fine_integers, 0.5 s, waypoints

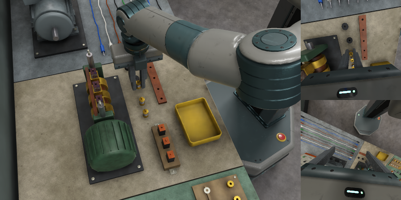R 323 -301 399, 0 0 -100, 0 100 0, 128. L 564 -68 39, 0 1 -100, -96 27 0, 16. Camera 809 380 763, -29 -45 -85, -85 52 2
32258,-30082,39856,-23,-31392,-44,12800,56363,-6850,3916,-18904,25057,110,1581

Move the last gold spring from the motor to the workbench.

32281,-30107,39861,-19,-31391,-3,12800,56380,-6851,2350,-18900,25027,28,0
